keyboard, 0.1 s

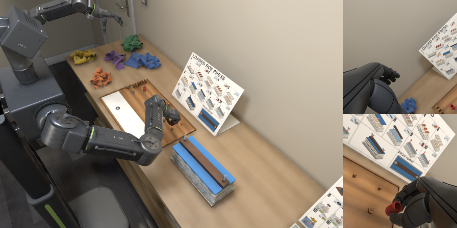R 10 986 909, -1 100 1, 95 0 31, 11, tips 12 26 104, 20 52 106, 5 47 104, -8 34 49, -18 33 44. L -299 630 1243, 18 98 9, -86 20 -46, 81, tips 13 10 103, 18 -89 104, 3 -90 105, -11 -90 102, -24 -88 86. Base. Camera 1082, 0 71 70, 100 0 0

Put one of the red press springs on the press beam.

R> d15 r9 s19 e1 x11
